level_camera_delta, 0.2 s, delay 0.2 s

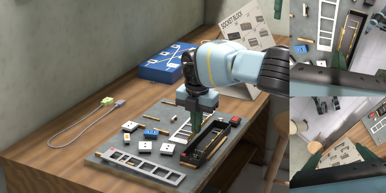R 474 408 1512, 0 100 0, -85 0 -52, 110. L 144 656 1188, 3 100 6, 86 1 -51, 0. Base. Camera 733, 0 42 91, 100 0 0

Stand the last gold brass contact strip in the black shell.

R500500500 L504500498500500500500 B500500500
